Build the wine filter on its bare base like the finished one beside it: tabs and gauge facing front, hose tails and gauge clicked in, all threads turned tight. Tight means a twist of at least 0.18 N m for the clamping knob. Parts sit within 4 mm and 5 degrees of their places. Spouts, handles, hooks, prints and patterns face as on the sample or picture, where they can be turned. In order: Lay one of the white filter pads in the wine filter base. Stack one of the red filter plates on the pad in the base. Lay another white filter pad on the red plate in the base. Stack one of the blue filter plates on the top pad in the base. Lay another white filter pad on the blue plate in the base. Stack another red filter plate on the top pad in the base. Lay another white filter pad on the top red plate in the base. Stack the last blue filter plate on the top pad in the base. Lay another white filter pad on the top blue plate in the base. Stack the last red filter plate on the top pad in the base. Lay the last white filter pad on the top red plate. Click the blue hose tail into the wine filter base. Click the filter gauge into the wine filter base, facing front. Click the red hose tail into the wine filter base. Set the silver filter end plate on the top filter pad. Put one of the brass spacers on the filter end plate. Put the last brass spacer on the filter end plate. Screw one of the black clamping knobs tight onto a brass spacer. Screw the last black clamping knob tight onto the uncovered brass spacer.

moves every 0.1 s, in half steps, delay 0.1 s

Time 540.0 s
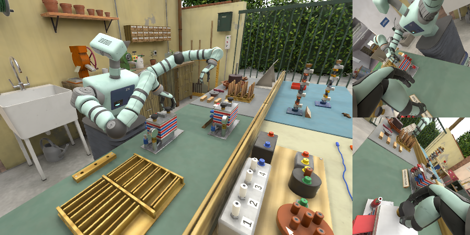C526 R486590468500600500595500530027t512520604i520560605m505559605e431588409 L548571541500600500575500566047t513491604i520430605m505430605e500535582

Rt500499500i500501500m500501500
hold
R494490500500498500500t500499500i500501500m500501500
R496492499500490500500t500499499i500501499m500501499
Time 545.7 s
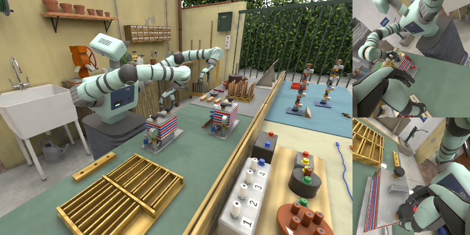C526 R485589468501600500400501502029t510516604i521557605m506558605e444541436 L548571541500600500575500566047t513491604i520430605m505430605e501535582

R497502500502542501500
R497502500500512500500t509532489
hold
hold
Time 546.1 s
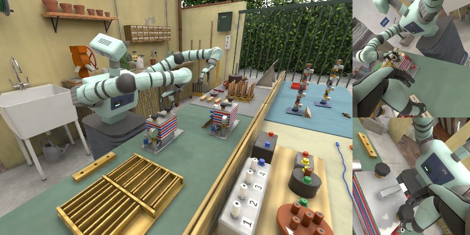C526 R485589468500600500404500529029t509516604i520556605m506558605e443544432 L548571541500600500575500566047t513491604i520430605m505430605e501535582

R498504499500546500500t510533488
R498504499500584500500e483552431
R497502497500564500500
hold
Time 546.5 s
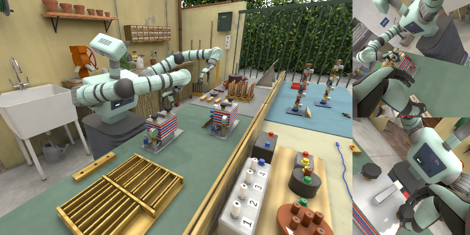C526 R485589468500600499418500557029t508516604i521557605m506559605e442549424 L548571541500600500575500566047t513491604i520430605m505430605e501535582

Rt515532489m498480492
hold
R499502502501510498500t517532488
R500504500501548498500
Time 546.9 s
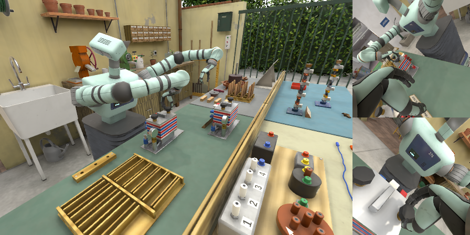C526 R485589468500600500424500565029t506516604i521556604m507560605e440551421 L548571541500600500575500566047t513491604i520430605m505430605e501535582

R498502499500582500500
R498502499500562500500t519532488i496485495
R501502498503526500500
Rt525532488m497479491
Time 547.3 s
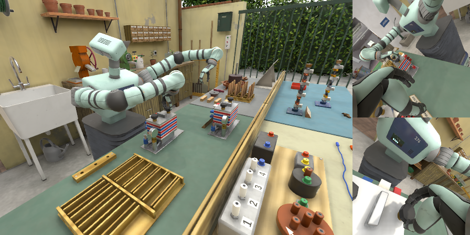C526 R484589468500600500454500589027t501518603i521555604m507560605e436558413 L547571541500600500575500566047t513491604i520430605m505430605e501535582

hold
R501500498498506499500t517526493i497489497m497484494
Rt508509499i499496499m499494498
Rt500499500i500500499m501500500
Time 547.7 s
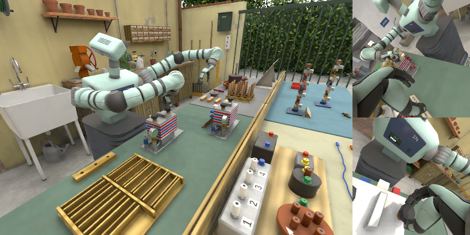C526 R485589468500600500454500589027t501518603i521555605m506560605e436558412 L548571541500600500575500566047t513491604i520430605m505430605e501535582

Rt501498500i500501500m501501500
Rt501497500i499502500m501501500
Rt502497500i499502500m500501500
Rt503494500i499506500m500504499
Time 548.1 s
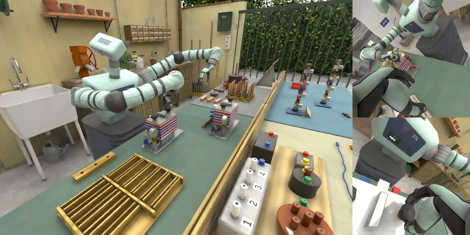C526 R485590468500600500456500590032t500516602i522558605m508563606e436558412 L547571541500600500575500566047t513491604i520430605m505430605e501535582

Rt507491501i499513500m499510499
Rt508494501i498514500m498509499
Rt508497502i498508501m498504500
Ri499501500m499499500
